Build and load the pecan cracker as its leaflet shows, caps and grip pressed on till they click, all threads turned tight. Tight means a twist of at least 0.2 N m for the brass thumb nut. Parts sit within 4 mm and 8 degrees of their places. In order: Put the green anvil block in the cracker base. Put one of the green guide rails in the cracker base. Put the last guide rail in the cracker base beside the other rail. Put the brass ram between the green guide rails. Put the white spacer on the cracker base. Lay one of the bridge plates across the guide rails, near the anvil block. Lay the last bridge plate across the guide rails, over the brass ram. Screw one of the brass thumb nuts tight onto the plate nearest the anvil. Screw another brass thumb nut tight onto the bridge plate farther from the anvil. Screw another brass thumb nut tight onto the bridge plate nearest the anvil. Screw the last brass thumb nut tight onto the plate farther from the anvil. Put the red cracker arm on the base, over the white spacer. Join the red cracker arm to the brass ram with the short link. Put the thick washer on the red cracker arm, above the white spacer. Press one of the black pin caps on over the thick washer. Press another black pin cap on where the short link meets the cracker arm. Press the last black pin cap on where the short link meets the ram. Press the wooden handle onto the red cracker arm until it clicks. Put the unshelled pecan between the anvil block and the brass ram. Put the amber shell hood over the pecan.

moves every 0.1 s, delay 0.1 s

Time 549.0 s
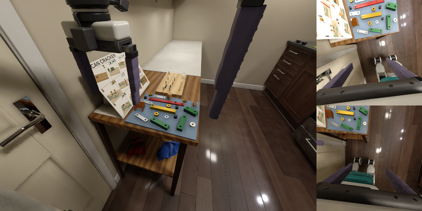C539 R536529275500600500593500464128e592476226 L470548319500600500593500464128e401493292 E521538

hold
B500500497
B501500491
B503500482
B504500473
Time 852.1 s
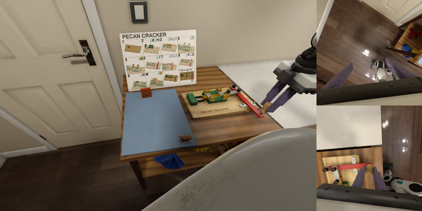C546 R611591334500600500495500400028e629536263 L387566246500600501565500576128e375516174 E471546

R500506500
R500507500
R500510500
R500513500
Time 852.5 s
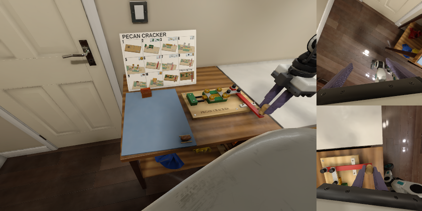C546 R611594335500600500495500400028e629536262 L387566246500600501565500576128e375516174 E471546

R500511500
R500512500
R500512500
hold
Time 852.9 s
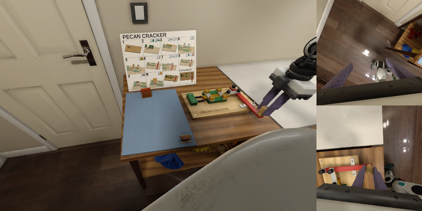C546 R611596335500600501495501400028e630535262 L387566247500600501565499576128e376516174 E471546

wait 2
R500507500
R500505500
R500502500
R500500500499500500510
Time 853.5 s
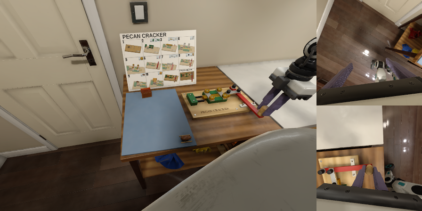C546 R611596335500600501495501400028e630535262 L387566247500600501565499576128e375516174 E471546

R500500500500500500508
R500500500500500500500
hold
hold
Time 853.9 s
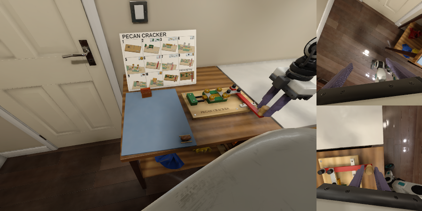C546 R611596334500600500495500400038e629535262 L387566246500600501565500576128e375516174 E471546

R500497500e501503500
R500492500e500504501
R500486500
R500483500
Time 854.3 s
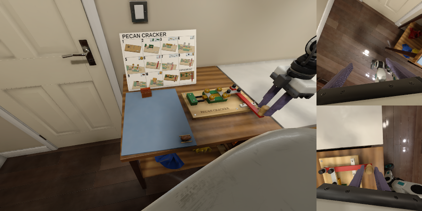C546 R614595337500600500495500400038e632537264 L390566250500600501566500575128e378516177 E471546

R500486500
R500490500
R500495500
hold
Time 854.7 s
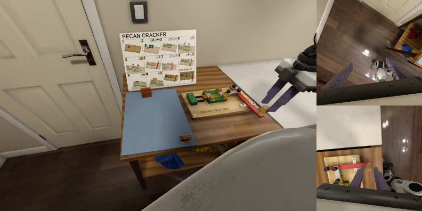C546 R614589337500600500495500400036e632536265 L390566250500600501566500575128e378516177 E471546

hold
R500500500500500500464
hold
hold
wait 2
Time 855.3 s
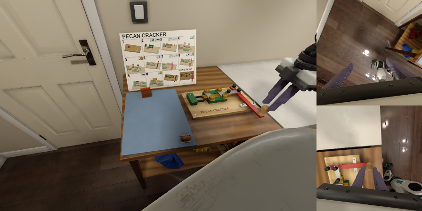C546 R614589337500600500495500400017e632536265 L390566250500600501566500575128e378516177 E471546

hold
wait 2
R500501500
R500502500
R500504500
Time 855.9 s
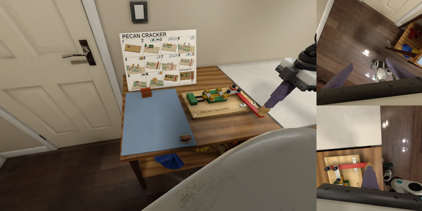C546 R614589337500600500495500400000e632536265 L390566250500600501566500575128e378516177 E471546

R500506500
R500507500
R500508500
R500510500
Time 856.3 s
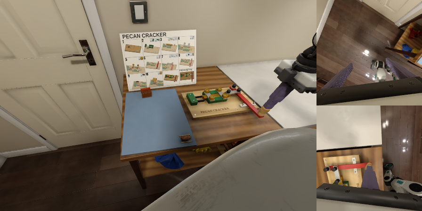C546 R614590337500600501495501400000e633536265 L390566250500600501566499575128e378516177 E471546

R500511500
R500512500
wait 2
R500509500
R500506500
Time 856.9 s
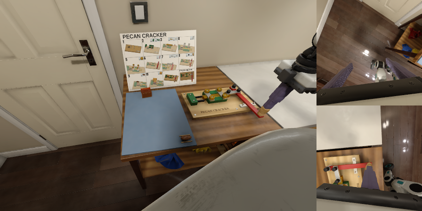C546 R615590337501600501495501400000e633536265 L390567250500600501566499575128e378517178 E471546

R500502500
R500498500
R498494500
R495491498500499500529
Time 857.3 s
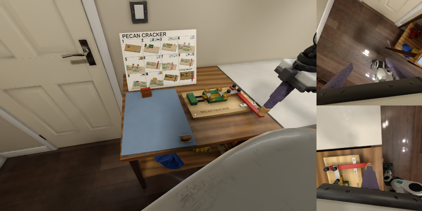C546 R614589337500600500495500400000e632536265 L390566250500600501566500575128e378516177 E471546

R485490495500498500500e500490500 Le500499500
R473490492500497500500e500489499
R462492489500497500500
R455495487500497501500
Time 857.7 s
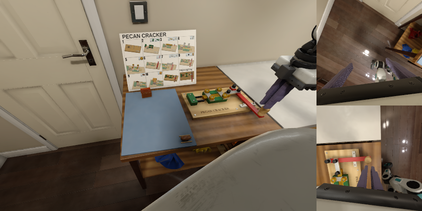C546 R602585332501600500498500400023e629532263 L387566246500600501565500576128e375516174 E471546

R453498486500497501500
R452500485499497500500
R452500486499497500500
R452501486500497501500e495504525
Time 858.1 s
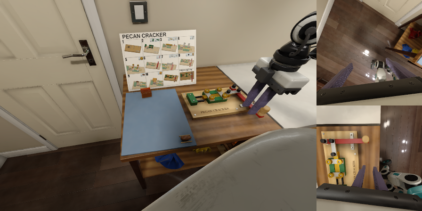C546 R581584325501600500503500400029e628532268 L387566246500600501565500576128e375516174 E471546

R452500485500497501500e492505530
R452500486499497501500
R451501487499497501500
R451500489500496501500
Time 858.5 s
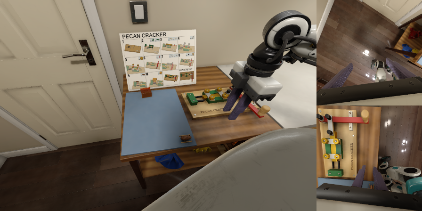C546 R563584322501600500507500400029e628533284 L390566250500600501566500575128e378516177 E471546

R451501491500496501500
R451503492499497501500
R452508491499498501500e464502544 Le500500499
R456514488500498501500
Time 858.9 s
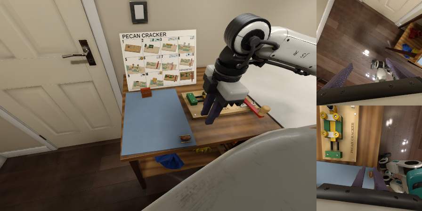C546 R541586317501600500512500401029e615536307 L390566250500600501566500575128e378516177 E471546

R468521485
R480527485500499501500
R490524490
R496518496
